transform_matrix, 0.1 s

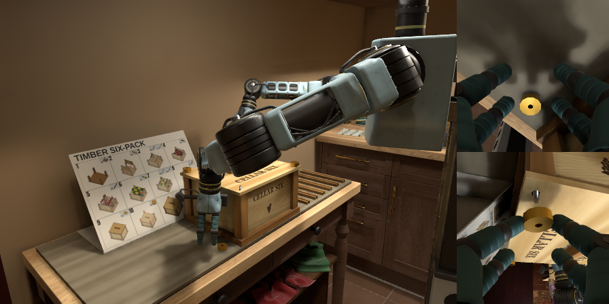R 585 -155 228, 0 56 -83, -100 0 0, 21, tips 19 -14 131, 19 23 133, -19 27 131, -19 -27 131. L 492 216 58, 7 4 -100, 50 -87 0, 37, tips 19 27 131, 19 -27 131, -19 -27 131, -19 27 131. Base. Camera 16 906 533, 48 -83 -27, -87 -49 -3
right matrix: 0.000 -1.000 0.001 0.585 -0.828 0.000 0.561 -0.155 -0.561 0.000 -0.828 0.228; gripper: 0.021; thumb: 0.019 -0.014 0.131; index: 0.019 0.023 0.133; middle: -0.019 0.027 0.131; ring: -0.019 -0.027 0.131
left matrix: 0.864 0.497 0.074 0.492 0.496 -0.867 0.044 0.216 0.086 -0.001 -0.996 0.058; gripper: 0.037; thumb: 0.019 0.027 0.131; index: 0.019 -0.027 0.131; middle: -0.019 -0.027 0.131; ring: -0.019 0.027 0.131
base: 0.000 0.000 0.000

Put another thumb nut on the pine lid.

right matrix: 0.000 -1.000 0.001 0.586 -0.828 0.001 0.560 -0.158 -0.560 -0.001 -0.828 0.221; gripper: 0.006; thumb: 0.019 -0.006 0.128; index: 0.019 0.012 0.131
left gripper: 0.038
